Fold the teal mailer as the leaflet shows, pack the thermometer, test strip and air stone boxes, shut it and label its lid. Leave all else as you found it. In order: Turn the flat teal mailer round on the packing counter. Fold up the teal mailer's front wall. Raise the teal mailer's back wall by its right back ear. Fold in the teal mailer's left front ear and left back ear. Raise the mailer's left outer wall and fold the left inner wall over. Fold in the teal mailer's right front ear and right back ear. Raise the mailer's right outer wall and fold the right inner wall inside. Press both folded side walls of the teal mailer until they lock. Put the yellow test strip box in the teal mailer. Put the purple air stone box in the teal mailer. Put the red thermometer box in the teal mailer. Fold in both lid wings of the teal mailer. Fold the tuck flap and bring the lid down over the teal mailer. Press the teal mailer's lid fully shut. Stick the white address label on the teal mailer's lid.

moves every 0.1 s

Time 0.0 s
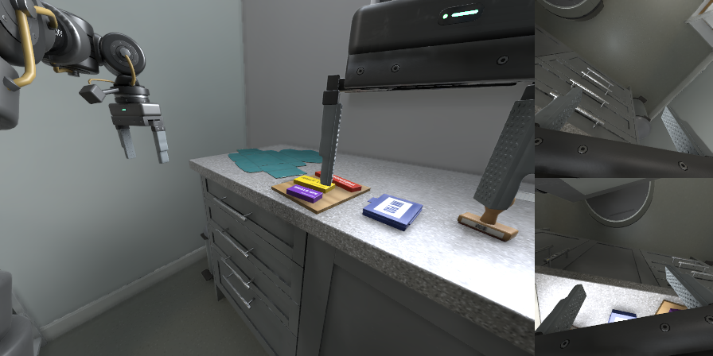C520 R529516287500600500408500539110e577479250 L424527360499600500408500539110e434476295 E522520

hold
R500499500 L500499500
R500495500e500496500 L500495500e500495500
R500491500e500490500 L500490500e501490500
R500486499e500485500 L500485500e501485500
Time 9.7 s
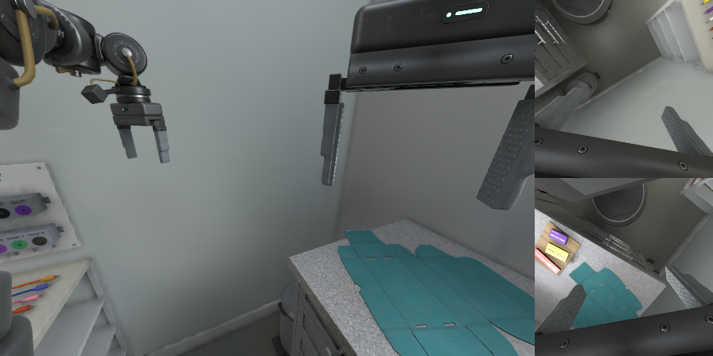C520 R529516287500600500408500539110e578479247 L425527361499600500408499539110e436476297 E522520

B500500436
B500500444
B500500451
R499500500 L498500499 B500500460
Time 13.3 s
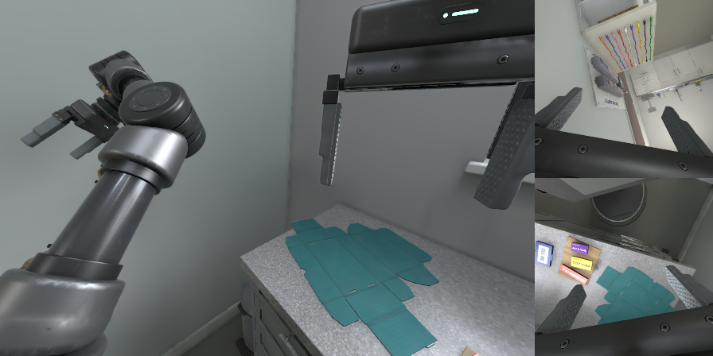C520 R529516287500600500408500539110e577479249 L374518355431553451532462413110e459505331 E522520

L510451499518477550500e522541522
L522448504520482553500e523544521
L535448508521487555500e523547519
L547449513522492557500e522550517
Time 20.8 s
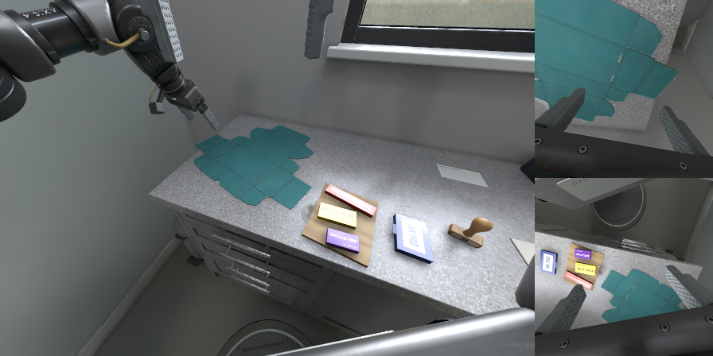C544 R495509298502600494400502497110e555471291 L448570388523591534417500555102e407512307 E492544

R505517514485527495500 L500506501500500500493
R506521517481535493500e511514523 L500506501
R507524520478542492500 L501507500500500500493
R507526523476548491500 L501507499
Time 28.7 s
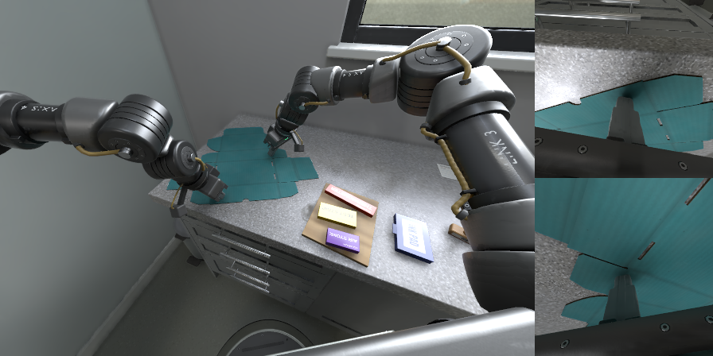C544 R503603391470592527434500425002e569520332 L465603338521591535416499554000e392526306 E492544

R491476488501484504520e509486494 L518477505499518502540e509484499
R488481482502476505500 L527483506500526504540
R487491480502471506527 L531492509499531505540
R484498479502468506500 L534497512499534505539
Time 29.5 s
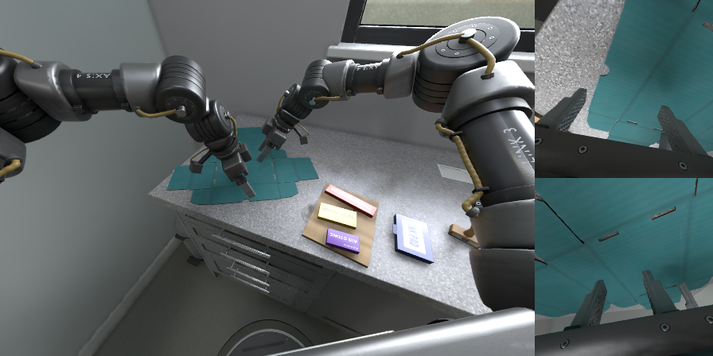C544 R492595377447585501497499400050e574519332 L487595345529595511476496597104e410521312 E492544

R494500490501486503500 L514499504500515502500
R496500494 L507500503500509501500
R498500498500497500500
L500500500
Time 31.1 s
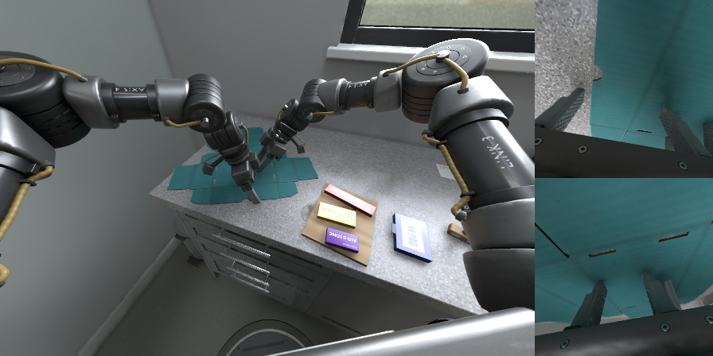C544 R491604375444583495510500401050e573525335 L491604347529595508489495599104e416525316 E492544

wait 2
L500501502
L500501503
L500502504
hold
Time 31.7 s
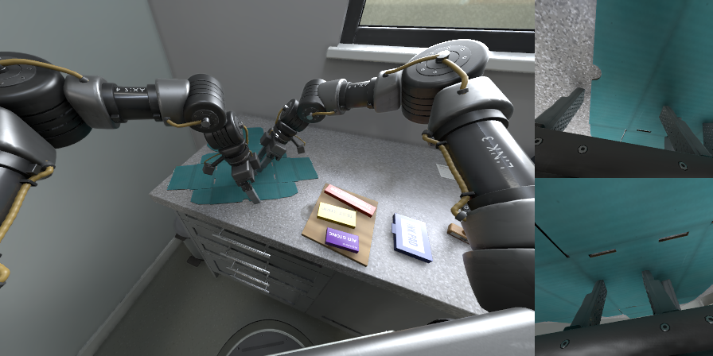C544 R491604375444583495510500401050e573525335 L491604347529595508489495599104e416525316 E492544

hold
hold
L500503504
L499506506
L499505509
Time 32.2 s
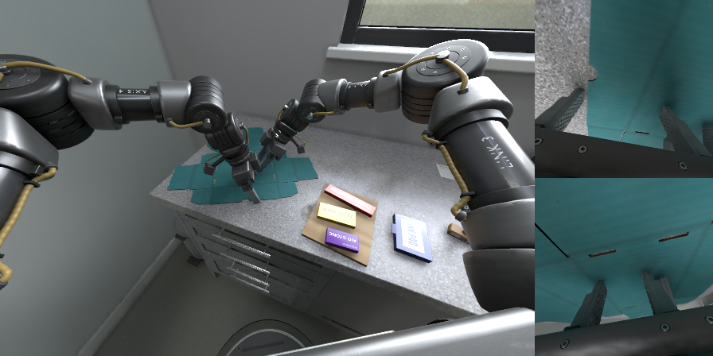C544 R491604375444583495510500401050e573525335 L491605348529595507489496599104e416526316 E492544

L498502510
L499498509
L499495506
L499495502
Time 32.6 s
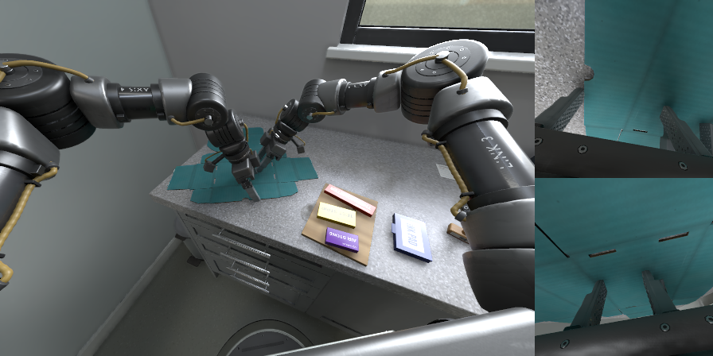C544 R491604376444583495510500401050e573525335 L491604350529596506489497599105e417526316 E492544

L500499498
L500505498
L500509500
L499508506
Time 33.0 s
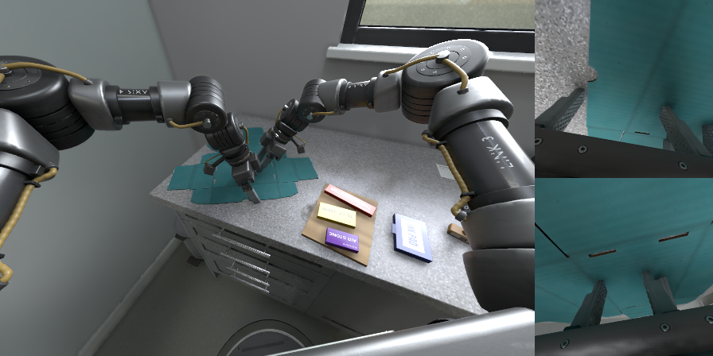C544 R491604375444583495510500401050e573525335 L491605348529595508489496599104e416526316 E492544

L499503510502500501500
L499497510509500502500
L499491508516500502500
L499485505520500501500
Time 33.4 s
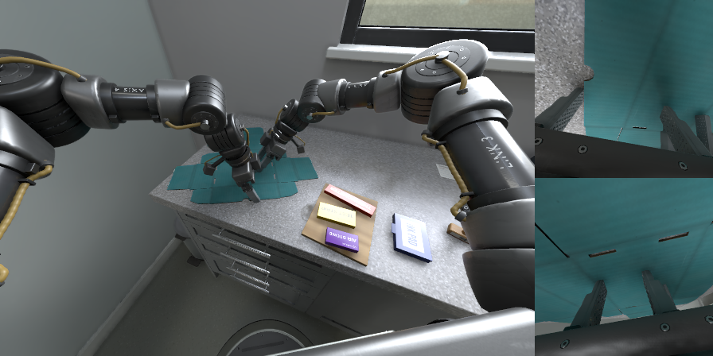C544 R491604376444583495510500401050e573525335 L491603349527594519490483598105e416525316 E492544

L499482505521500501500e496478491
L499482506518500502500e500480492
L499484507513499502500e502484494
L499487509e501489496
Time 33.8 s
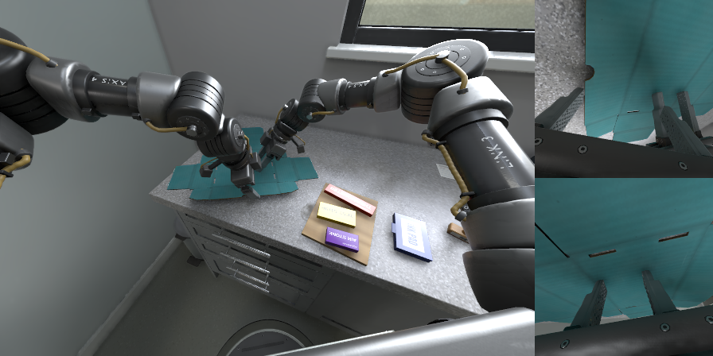C544 R491604376444583495510500401050e573525335 L491596349525589537490464593105e415518313 E492544

L498487511
L498489513500500500500
L498490515498500499500
L498493518494500499500
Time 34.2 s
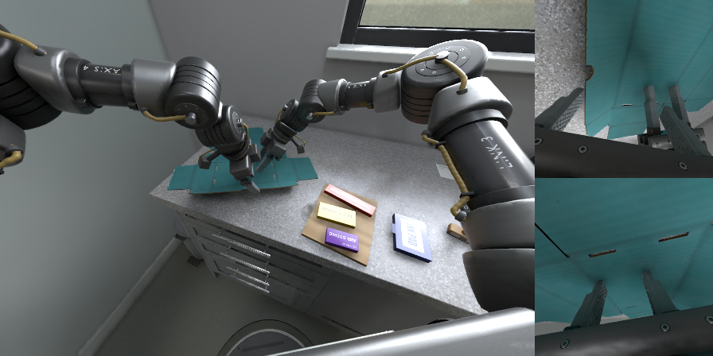C544 R491605376444583495510500401050e573525335 L490592352526590534490467594105e415515312 E492544

L497496520491499499500
L497501522489499499500
L497506523487499498491
L497512522487500497500
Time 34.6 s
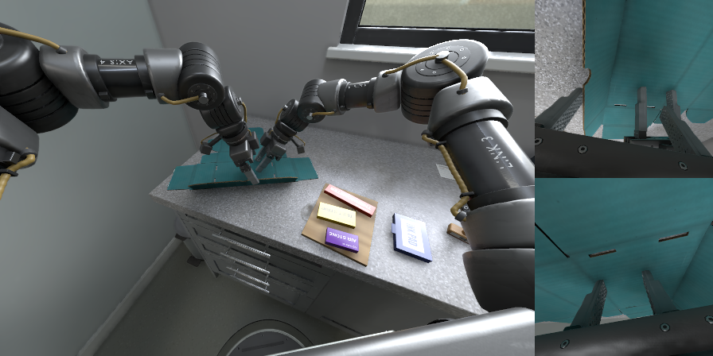C544 R491605376444583495510500401050e573525335 L490591357527594520489482598104e418517313 E492544

L497515519487500496500
L497520518487499494500
L497522517487499492500
L498519514487499490500
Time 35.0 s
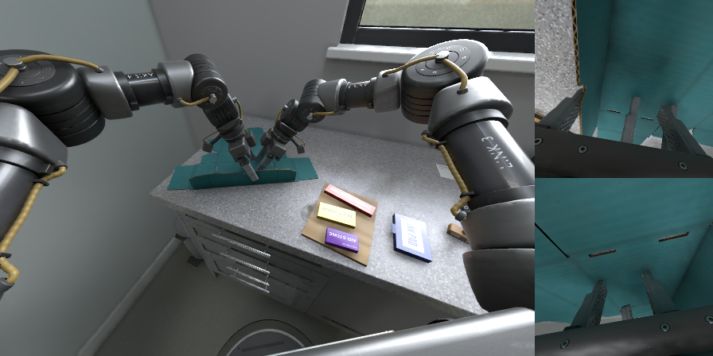C544 R491604375444583495510500401050e573525335 L489598363536593500489504599096e421525317 E492544

L498515510487499490500
L498515506491499489500
L498516504496499490500
L498515503499499493500
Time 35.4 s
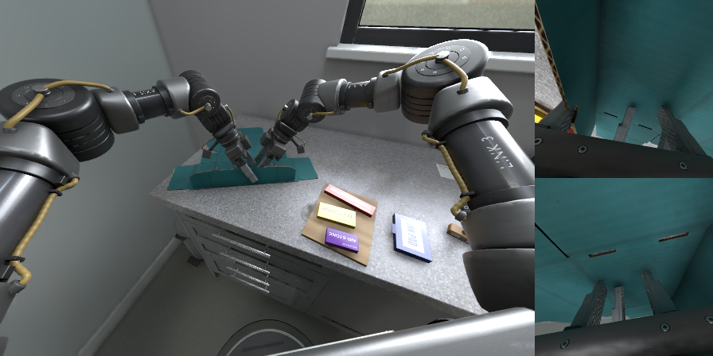C544 R491605375444583495510500401050e573525335 L489603364549587491489516598095e419534319 E492544

L499512503500499496500
L499513503
hold
L499512503497500500500
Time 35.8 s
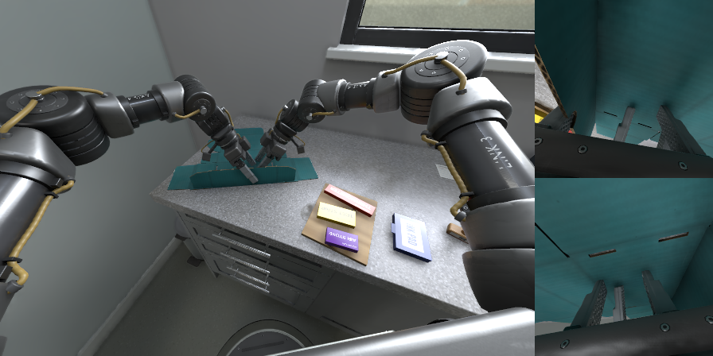C544 R491605376445583495510501401049e573526336 L489603365551586494489514598095e415536319 E492544

hold
hold
R502509499
R505502500
R509493501501498498500
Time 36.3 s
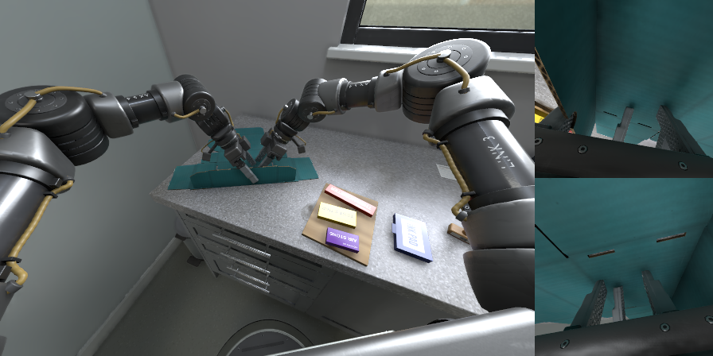C544 R492604375446584494510500401050e574525335 L489603365552585494489514598094e415536319 E492544

R513485504503494497503
R515485509508485495500
R514492513512475492503e484488497
R514498515515469489500e478494499
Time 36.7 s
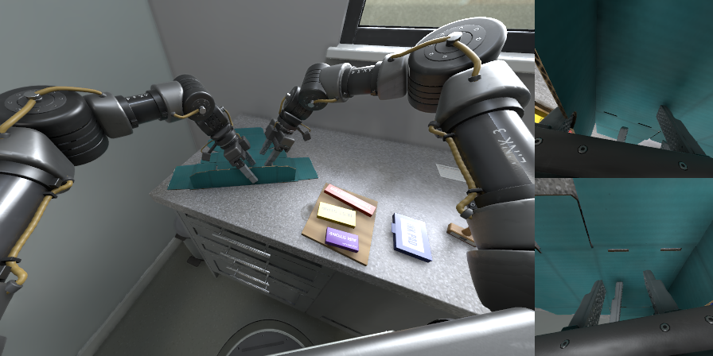C544 R498598378454588493535511407053e572519333 L489603365552585494489514598094e415536319 E492544

R515500516516468489500e476495500
R516501517517467489500e477494499
R516501517516467489504e478495498
R516501517516466488500e481497498
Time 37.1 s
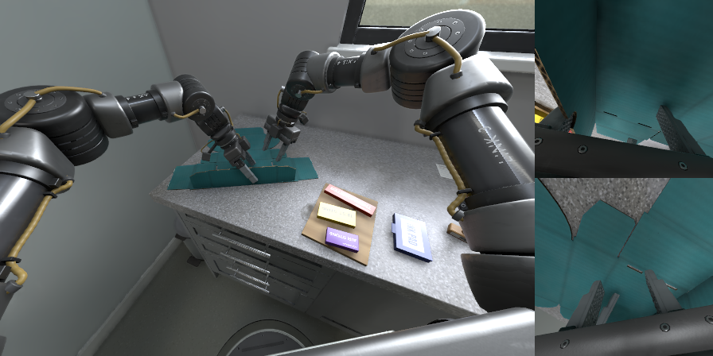C544 R504598383470595497574521436057e563517333 L489603365551585494489514598094e415536319 E492544

R516501517517467488500e486496498
R515500518517466489500e491496498
R515500518516467489500e496497498
R513500517515470490500e499497499
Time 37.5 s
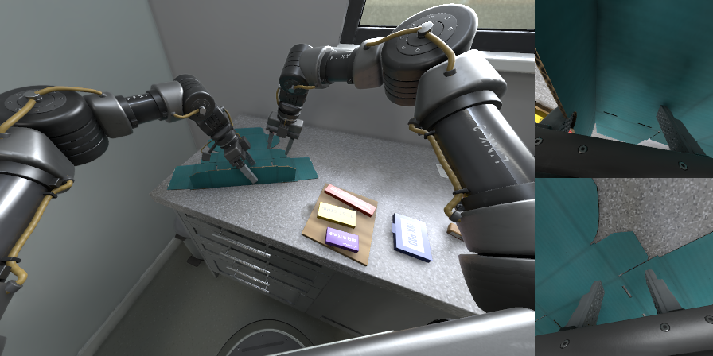C544 R510597389484598510596518480057e559516332 L489603365551585494489514598094e415536319 E492544

R512501515513474491503e503497499
R509501513511479493500e505497499
R506501510507485495500e505500500
R503502507504492497500
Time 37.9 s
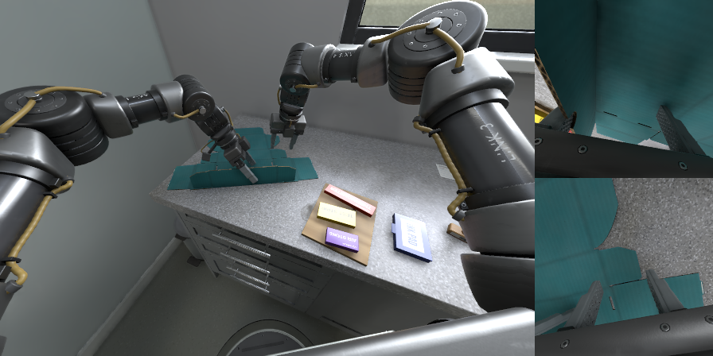C544 R513596392489597519599510509060e560515332 L489603365552585494489514598094e415536319 E492544

hold
R500503503
hold
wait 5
R500504505
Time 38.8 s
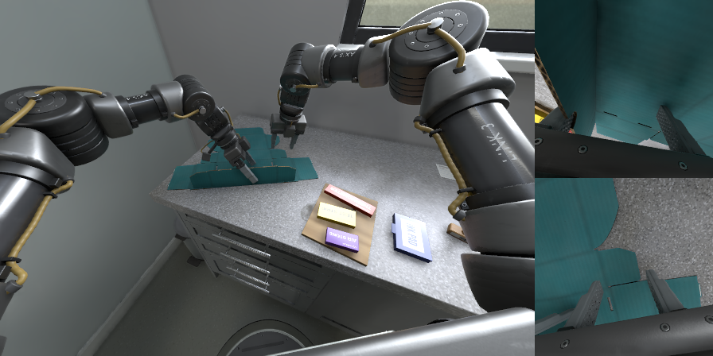C544 R514596393489597520599509510060e561515332 L489603365552585494489514598094e415536319 E492544

R500505506
R500505506
hold
hold
hold
